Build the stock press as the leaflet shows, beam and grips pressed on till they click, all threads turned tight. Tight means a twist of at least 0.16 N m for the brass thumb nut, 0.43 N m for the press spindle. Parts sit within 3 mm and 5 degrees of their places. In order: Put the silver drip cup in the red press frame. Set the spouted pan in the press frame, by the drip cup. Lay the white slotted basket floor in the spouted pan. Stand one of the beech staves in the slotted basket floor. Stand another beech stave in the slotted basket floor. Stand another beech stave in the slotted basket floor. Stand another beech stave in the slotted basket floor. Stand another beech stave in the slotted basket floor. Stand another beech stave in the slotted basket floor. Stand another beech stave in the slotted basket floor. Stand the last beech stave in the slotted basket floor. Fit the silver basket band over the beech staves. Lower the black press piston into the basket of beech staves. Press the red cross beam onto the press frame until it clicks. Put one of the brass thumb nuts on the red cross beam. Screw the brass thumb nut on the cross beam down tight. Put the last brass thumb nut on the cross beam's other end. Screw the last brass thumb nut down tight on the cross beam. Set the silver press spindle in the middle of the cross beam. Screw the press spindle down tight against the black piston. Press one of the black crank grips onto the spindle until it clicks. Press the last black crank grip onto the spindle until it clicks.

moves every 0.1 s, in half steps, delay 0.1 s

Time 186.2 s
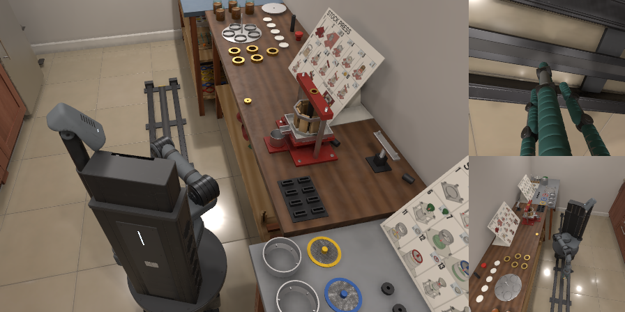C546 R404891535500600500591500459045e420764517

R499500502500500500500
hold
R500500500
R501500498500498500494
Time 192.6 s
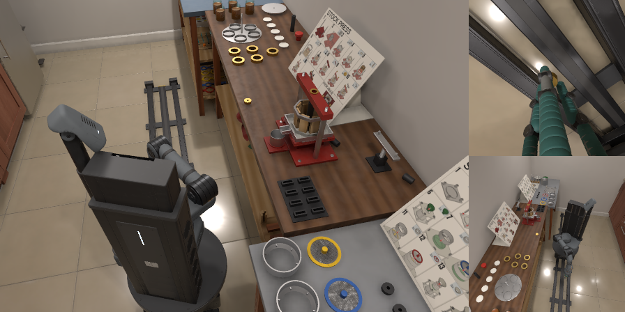C546 R399888534500600500598500521032e417762517

R503400505498488499500
R503400513498478499500
R504408517498468499500
R506414521498464499490
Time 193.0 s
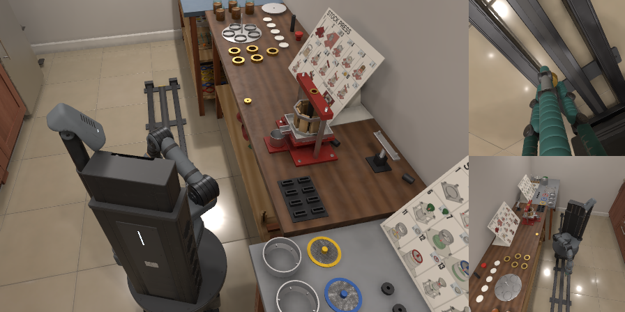C546 R400867536500600500595500533032e422745513

R506420521498462499500
R506424521498462499500
R505424522500462500500
R505424522500462500500
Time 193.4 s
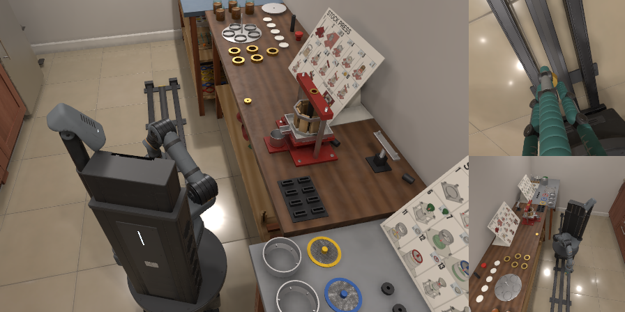C546 R401849540500600500582500558032e427733511

R505424522501460498500
R505422522501462498500
R505424522500462500489
R505424522498462499500
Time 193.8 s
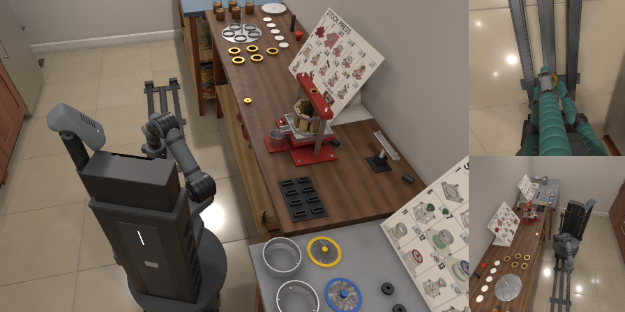C546 R402832545500600501562500579024e431723509

R505428519498464499500
R503456513500478500500
hold
hold
